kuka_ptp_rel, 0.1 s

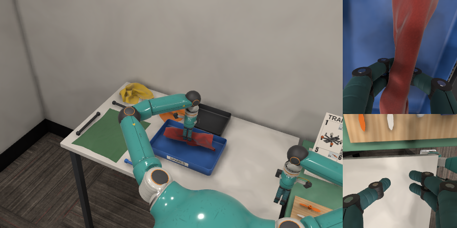R joints 124 84 -67 136 113 -92 -98, 361 -190 101, -1 0 -100, -100 1 1, 29, tips 0 -24 145, 12 23 147, -12 23 147. L joints 117 79 -76 96 -79 91 50, 550 279 59, 0 0 -100, 100 9 0, 0, tips 0 8 143, 12 -6 145, -12 -5 145. Torso joints 322. Base. Camera -567 -84 1163, 71 29 -64, 42 -91 5

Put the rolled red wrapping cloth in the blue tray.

R: GRIP(29.7)
L: PTP_REL {A1 -0.17, A2 -0.20, A3 -0.05, A4 -0.09, A5 -0.15, A6 -0.20, A7 0.05}
